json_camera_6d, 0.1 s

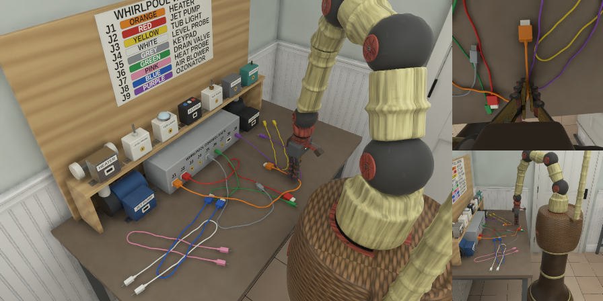R 270 96 1291, 0 77 64, 67 -48 57, 4. Base. Camera 1777, -1 -77 -64
{"arm": {"position": [0.270, 0.096, 1.291], "rotation": [-0.746, -0.429, 0.509, 0.666, -0.476, 0.575], "gripper": 0.004}, "base": [0.000, 0.000, 0.000]}

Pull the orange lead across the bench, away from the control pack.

{"arm": {"position": [0.297, 0.115, 1.280], "rotation": [-0.754, -0.415, 0.509, 0.657, -0.482, 0.580], "gripper": 0.000}, "base": [0.000, 0.000, 0.000]}
